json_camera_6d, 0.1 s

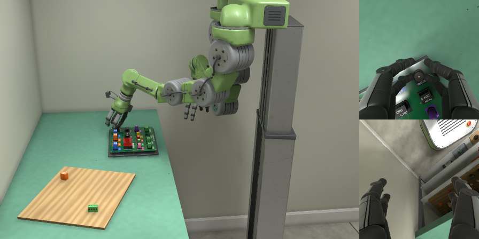R 87 -32 2161, -2 93 36, -54 30 -79, 126, tips 18 -74 147, 18 74 147, -18 74 147, -18 -74 147. L -303 23 1985, -39 79 47, 38 -33 87, 18, tips 18 17 146, 18 -17 147, -18 -17 146, -18 17 147. Base. Camera 805, 2 -93 -37
{"right": {"position": [0.087, -0.032, 2.161], "rotation": [0.840, 0.213, -0.500, -0.543, 0.296, -0.786], "gripper": 0.126, "thumb": [0.018, -0.074, 0.147], "index": [0.018, 0.074, 0.147], "middle": [-0.018, 0.074, 0.147], "ring": [-0.018, -0.074, 0.147]}, "left": {"position": [-0.303, 0.023, 1.985], "rotation": [-0.839, -0.518, 0.166, 0.376, -0.332, 0.865], "gripper": 0.018, "thumb": [0.018, 0.017, 0.146], "index": [0.018, -0.017, 0.147], "middle": [-0.018, -0.017, 0.146], "ring": [-0.018, 0.017, 0.147]}, "base": [0.000, 0.000, 0.000]}

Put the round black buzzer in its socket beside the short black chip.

{"right": {"position": [0.087, -0.032, 2.161], "rotation": [0.840, 0.213, -0.500, -0.543, 0.296, -0.786], "gripper": 0.126, "thumb": [0.018, -0.074, 0.147], "index": [0.018, 0.074, 0.147], "middle": [-0.018, 0.074, 0.147], "ring": [-0.018, -0.074, 0.147]}, "left": {"position": [-0.303, 0.026, 1.987], "rotation": [-0.839, -0.517, 0.166, 0.376, -0.332, 0.865], "gripper": 0.021, "thumb": [0.018, 0.019, 0.146], "index": [0.018, -0.019, 0.147], "middle": [-0.018, -0.016, 0.145], "ring": [-0.018, 0.015, 0.146]}, "base": [0.000, 0.000, 0.000]}
